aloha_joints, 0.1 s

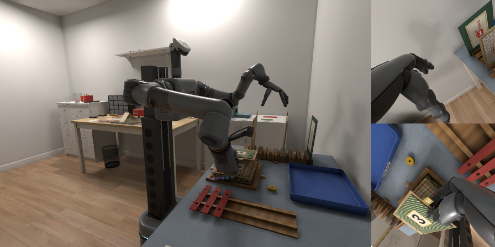R joints 38 89 -47 78 139 -83 77, 507 -408 98, -4 99 -16, 7 -16 -98, 0, tips 17 39 123, 24 55 124, 6 54 125, -13 42 57. L joints 52 50 -31 117 47 -99 54, 598 154 233, 0 0 -100, -100 0 0, 96, tips 17 13 122, 29 -106 123, 6 -107 125, -18 -107 121. Torso joints 577. Base. Camera 655 -1051 348, -46 87 -19, 89 46 -3
[0.903, 0.865, -0.532, 2.035, 0.820, -1.728, 0.942, 1.00, 0.017, 0.013, 0.122, 0.029, -0.106, 0.123, 0.006, -0.107, 0.125, -0.018, -0.107, 0.121, 0.658, 1.561, -0.821, 1.370, 2.431, -1.449, 1.341, 0.00, 0.017, 0.039, 0.123, 0.024, 0.055, 0.124, 0.006, 0.054, 0.125, -0.013, 0.042, 0.057, 0.577, 0.000, 0.000, 0.000]

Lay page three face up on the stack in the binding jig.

[0.903, 0.865, -0.532, 2.036, 0.820, -1.728, 0.943, 1.00, 0.017, 0.013, 0.122, 0.029, -0.106, 0.123, 0.006, -0.107, 0.125, -0.018, -0.107, 0.121, 0.644, 1.573, -0.819, 1.378, 2.441, -1.432, 1.331, 0.00, 0.020, 0.063, 0.112, 0.023, 0.043, 0.119, 0.006, 0.041, 0.118, -0.013, 0.041, 0.058, 0.577, 0.000, 0.000, 0.000]
